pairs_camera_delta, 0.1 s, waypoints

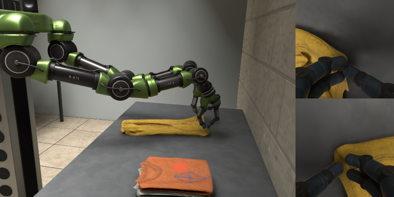R 272 121 1153, -7 94 32, -99 -12 12, 2, tips 0 -10 145, 12 9 146, -12 9 146. L 271 75 1285, -3 98 20, 99 1 14, 0, tips 0 6 143, 12 -7 145, -12 -6 145. Base. Camera 1268, 1 -97 -26

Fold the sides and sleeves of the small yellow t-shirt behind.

R: position x=+1 y=+1 z=+0 rotation rx=+0.0 ry=-0.1 rz=-0.5 grip=+13 thumb thumb_x=+0 thumb_y=-6 thumb_z=+0 index index_x=+0 index_y=+6 index_z=+0 middle middle_x=+0 middle_y=+7 middle_z=+0 | L: position x=+1 y=-1 z=+0 rotation rx=-0.1 ry=+0.1 rz=-0.2 grip=+1 thumb thumb_x=+0 thumb_y=-2 thumb_z=-1 index index_x=+0 index_y=+2 index_z=-1 middle middle_x=+0 middle_y=+1 middle_z=-1 | base forward=+0 left=+0 turn_left=+0.1
